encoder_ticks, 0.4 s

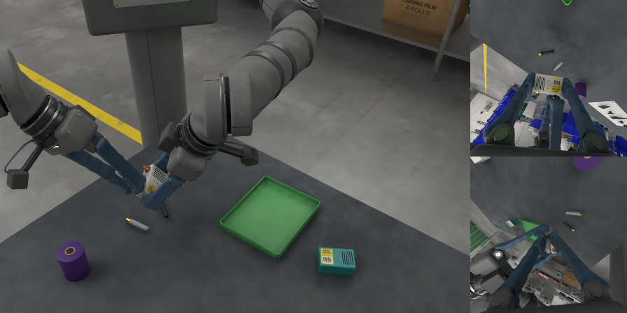R joints 111 40 -125 93 -55 49 54, 584 -106 132, 8 60 -80, -63 -59 -50, 8. L joints 79 4 -71 49 -115 117 76, 573 -65 110, -38 -41 -83, 89 -39 -22, 59. Camera 1153 -84 653, -74 20 -65, 26 97 1
3309,2502,626,3110,1425,2610,2659,8,2944,2094,1237,2606,735,3380,2915,59

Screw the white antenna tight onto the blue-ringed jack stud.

3350,2480,559,3108,1516,2584,3337,0,2944,2093,1239,2607,737,3380,2915,45
